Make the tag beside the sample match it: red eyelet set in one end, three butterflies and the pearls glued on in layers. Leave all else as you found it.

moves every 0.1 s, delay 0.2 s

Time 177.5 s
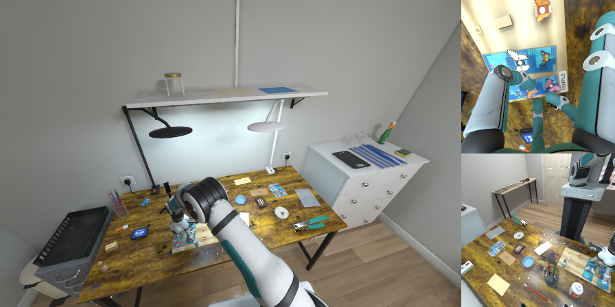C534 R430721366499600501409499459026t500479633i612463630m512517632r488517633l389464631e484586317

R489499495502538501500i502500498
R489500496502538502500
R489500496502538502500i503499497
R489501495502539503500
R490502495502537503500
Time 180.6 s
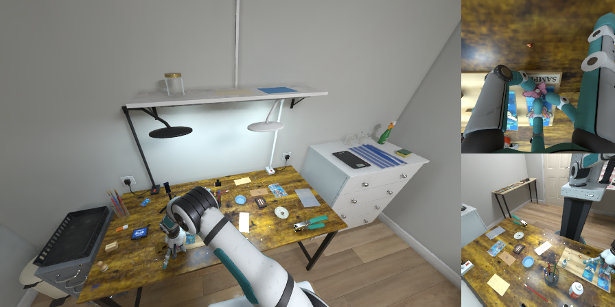C534 R427735357498600508424493564025t500479632i611464631m512517633r488516633l389464631e478592313

Rt500502500m499498500r501499500
Ri501499499m500499499r501499499l499500499
Rt500501499i500499500l501500500
Rl501500501
Ri499500501m499499499
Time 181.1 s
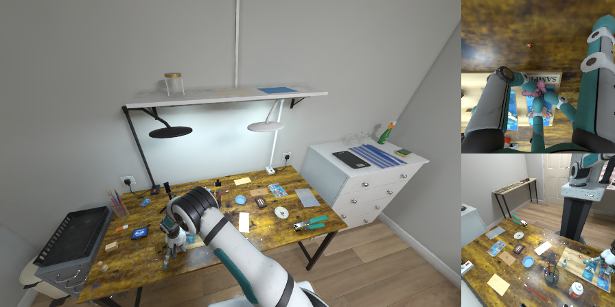C534 R427735357498600508424493564020t500482632i610464632m511515633r490514633l390465632e478592313

hold
hold
R500498500
R501496500i499501501l501500501
R501491500500499500500
R502487500500495499500
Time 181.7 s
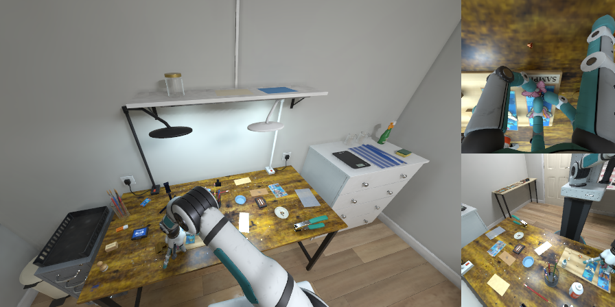C534 R427734357498600509424493564020t500482632i609464633m511515633r490514633l391464632e478591313

R504486503499486499500
R506487506499476499500
R508490509498468498500
R509493509498464498500
R508495510499463499500
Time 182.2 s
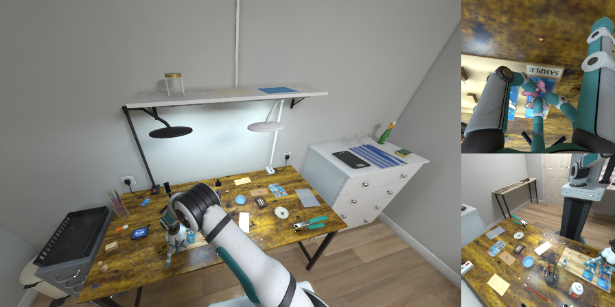C534 R429729359498600507409495542020t500482632i608465633m511515633r490514633l391464633e481587314

R508496510499462499500
R508497509499462499500
R509498509499462499500
R509498509499462500500
R508498509498462500500
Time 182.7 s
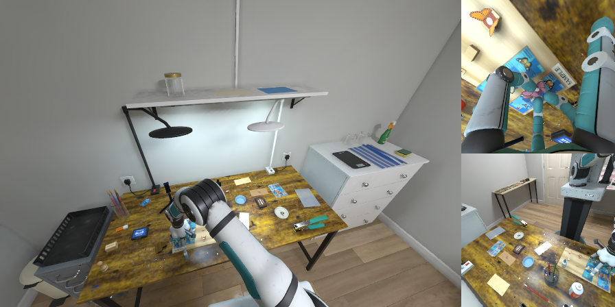C534 R433727365497600502403498474020t500482632i608465633m511515633r490514633l391464633e484588317

R508498510499463501500
R509499510499462501500
R509499509499462502500
R509500509499462502500
R508501509499463502500
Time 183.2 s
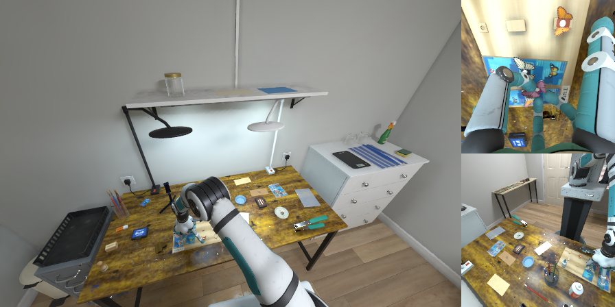C534 R437727370497600497444495417020t500482632i608465633m511515633r490514633l391464633e487589321

R508502509500464502500
R507502507500471502500
R505502505500480502500
R503501503500489501500
R502500500
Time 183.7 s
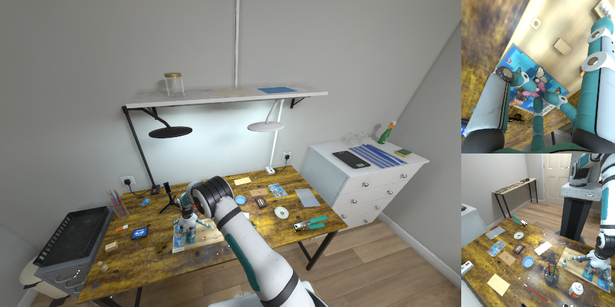C534 R440728375496600493505493400020t500482632i608465633m511515633r490514633l391464633e489592325

hold
hold
R501501499
R501503499
R501505498
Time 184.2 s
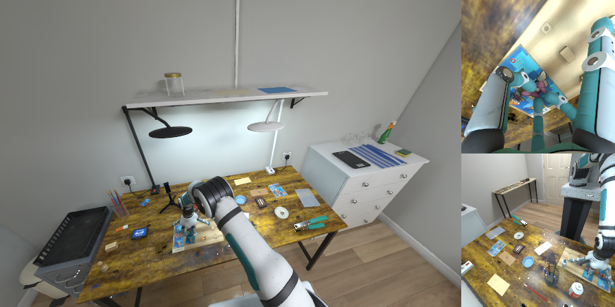C534 R440729375496600493508493401020t500482632i608465633m511515633r490514633l391464633e489593325

R501505498
R501505498
R501503499
R501502500
R501501500
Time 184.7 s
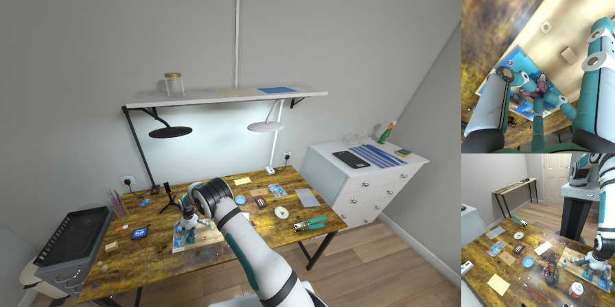C534 R441732374496600493508493401020t500482632i608465633m511515633r490514633l391464633e488595325

hold
R501499499
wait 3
Rr500499499
Rt500501500m500499500
Rt500499500m500501500r500501500
Rm501501500
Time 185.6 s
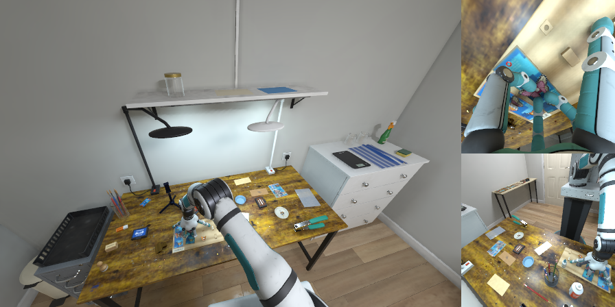C534 R441732374496600493508493401020t500482632i608465633m511515633r489514633l391464633e488595326

Rt500498500r499501500
Rm501501500r499501500
hold
Rt500498500m501502500r499501500
R501499499t500496500m502503500r498503500
R501499498
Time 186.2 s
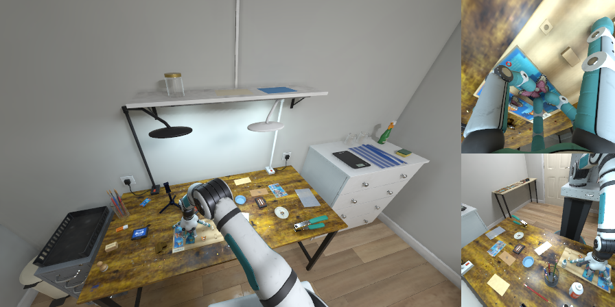C534 R441732374496600493508493401024t500480632i608465633m512516633r488516633l391464633e488595326

R501499497t500499500
R501498497
R501497498
R501496500i501500499r499501500l499500499
R501495500i503499497l497499498
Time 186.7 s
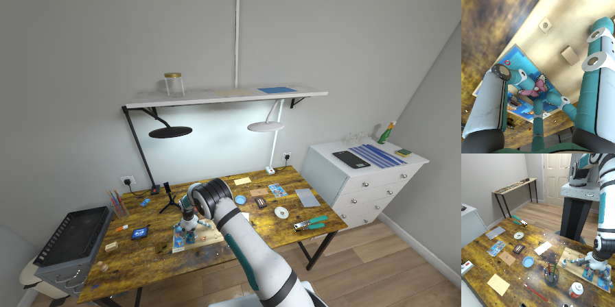C534 R441732374496600493508493401030t500477632i608465633m513519633r487518633l391464633e488595325

R501494500l497499497
R501495497500499499500i503499497l496499497
R501497494500499498500i502499498
R501499493500500497500
R501501493500500497500
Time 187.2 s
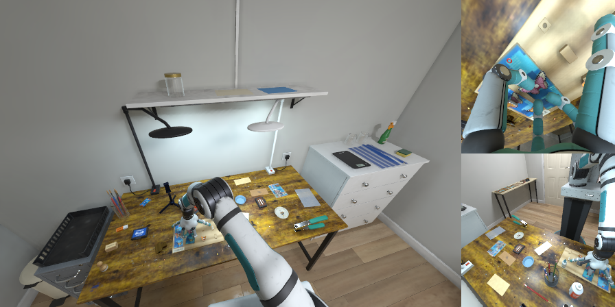C534 R441730373498600493509493401031t500477632i612464630m513519633r486519633l388463630e488593324

R501503495500500498500l498500498
R501503498
R501502499l498499498
R501501499l497499497
Rl498499498
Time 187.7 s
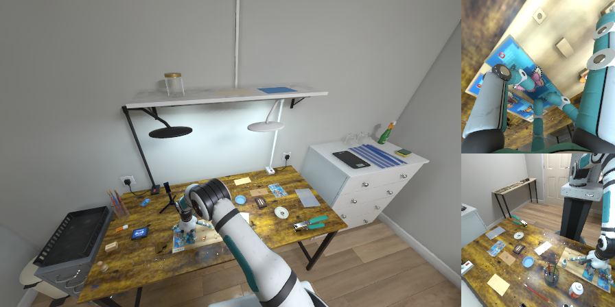C534 R441732371501600493509493401031t500477632i612464630m513519633r486519633l389464631e487594324

Rt500499501
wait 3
Rt500499502
R501498499
R501495499
R501491500t500498501
R501488499t500499500
